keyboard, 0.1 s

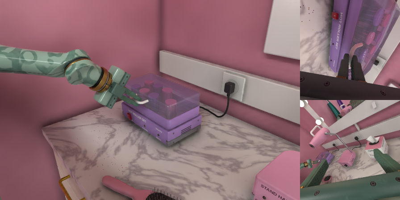R 400 123 -82, 22 21 95, 88 38 -29, 110. L -52 321 651, 66 66 37, 52 -75 41, 8. Camera 446, -1 44 90, 100 2 0

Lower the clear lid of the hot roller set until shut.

L> d1 r2 w1 l1 x3
